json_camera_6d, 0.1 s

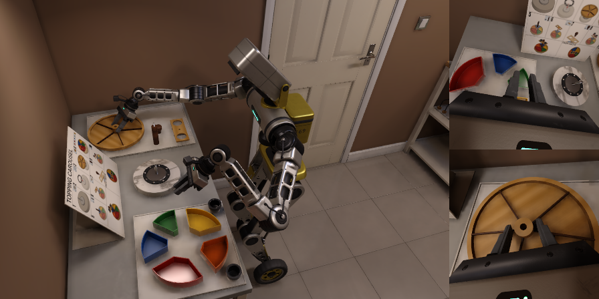R -551 -114 1782, -60 78 19, -55 -58 60, 49. L -167 139 1249, -73 59 35, -19 -67 72, 20. Base. Camera 1188, 3 -74 -68
{"right": {"position": [-0.551, -0.114, 1.782], "rotation": [-0.575, -0.257, -0.777, -0.554, -0.577, 0.600], "gripper": 0.049}, "left": {"position": [-0.167, 0.139, 1.249], "rotation": [-0.657, -0.457, -0.599, -0.190, -0.669, 0.719], "gripper": 0.020}, "base": [0.000, 0.000, 0.000]}

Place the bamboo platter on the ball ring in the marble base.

{"right": {"position": [-0.551, -0.114, 1.783], "rotation": [-0.575, -0.258, -0.776, -0.553, -0.577, 0.601], "gripper": 0.023}, "left": {"position": [-0.167, 0.139, 1.248], "rotation": [-0.657, -0.457, -0.599, -0.190, -0.669, 0.719], "gripper": 0.020}, "base": [0.000, 0.000, 0.000]}
